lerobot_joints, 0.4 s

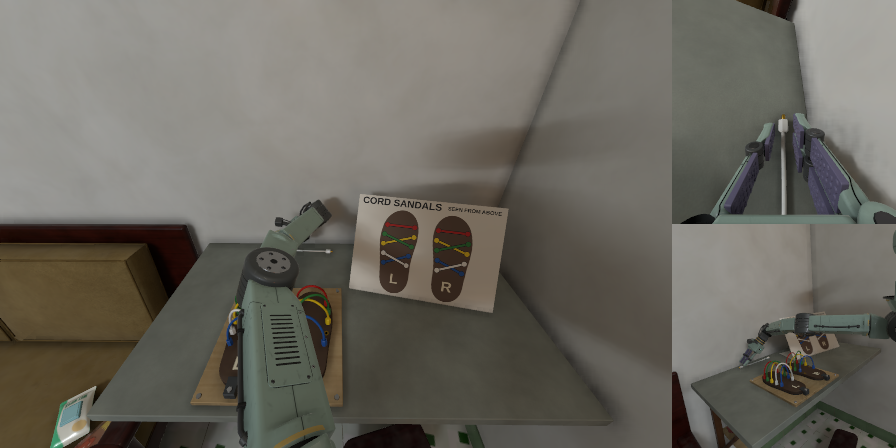R joints -30 93 111 44 118 74 -121, 972 268 37, 26 64 -72, 94 0 34, 23. Torso joints 618. Base. Camera 245 6 609, 84 6 -54, 7 -100 0
{"j1.pos": -29.8, "j2.pos": 92.8, "j3.pos": 111.2, "j4.pos": 44.1, "j5.pos": 117.5, "j6.pos": 74.1, "j7.pos": -121.0, "grip.pos": 19, "t1.pos": 618.3, "forward.pos": 0.0, "left.pos": 0.0, "turn_left.pos": 0.0}

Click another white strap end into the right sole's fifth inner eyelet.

{"j1.pos": -28.7, "j2.pos": 91.0, "j3.pos": 111.3, "j4.pos": 39.6, "j5.pos": 117.6, "j6.pos": 71.8, "j7.pos": -118.9, "grip.pos": 19, "t1.pos": 618.3, "forward.pos": -0.2, "left.pos": 0.0, "turn_left.pos": 0.0}
